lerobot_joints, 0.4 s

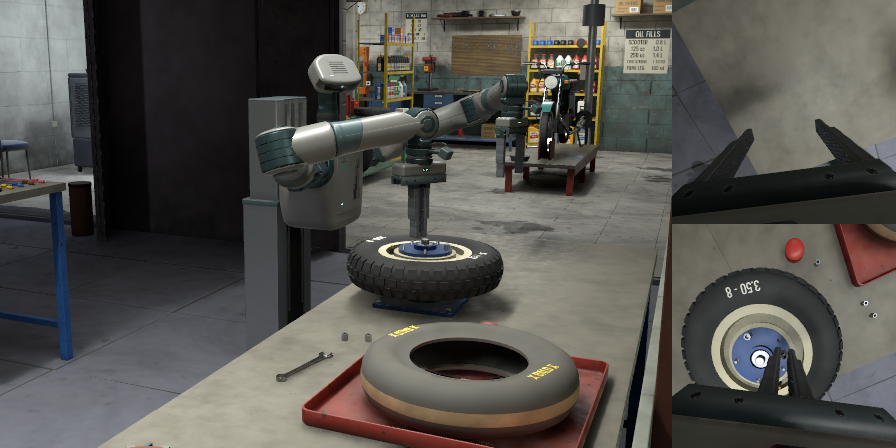R joints 125 69 -108 116 -74 98 -100, 483 -416 949, 1 -1 -100, -56 -83 1, 12. L joints 113 46 -89 104 -69 103 -134, 554 258 1015, 0 -1 -100, -24 -97 1, 114. Torso joints 544. Base. Camera 1076 -2225 1354, -40 89 -20, 91 41 0
{"right_j1.pos": 124.7, "right_j2.pos": 69.4, "right_j3.pos": -108.0, "right_j4.pos": 116.1, "right_j5.pos": -73.9, "right_j6.pos": 98.0, "right_j7.pos": -99.9, "right_grip.pos": 9, "left_j1.pos": 113.3, "left_j2.pos": 46.5, "left_j3.pos": -88.6, "left_j4.pos": 104.1, "left_j5.pos": -69.4, "left_j6.pos": 103.1, "left_j7.pos": -133.8, "left_grip.pos": 89, "t1.pos": 543.9, "forward.pos": 0.0, "left.pos": 0.0, "turn_left.pos": 0.0}

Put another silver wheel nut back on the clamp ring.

{"right_j1.pos": 124.9, "right_j2.pos": 64.8, "right_j3.pos": -106.8, "right_j4.pos": 127.6, "right_j5.pos": -69.7, "right_j6.pos": 93.2, "right_j7.pos": -104.5, "right_grip.pos": 0, "left_j1.pos": 113.3, "left_j2.pos": 46.4, "left_j3.pos": -88.6, "left_j4.pos": 104.0, "left_j5.pos": -69.3, "left_j6.pos": 103.1, "left_j7.pos": -133.8, "left_grip.pos": 89, "t1.pos": 543.0, "forward.pos": 0.0, "left.pos": -0.1, "turn_left.pos": 0.0}
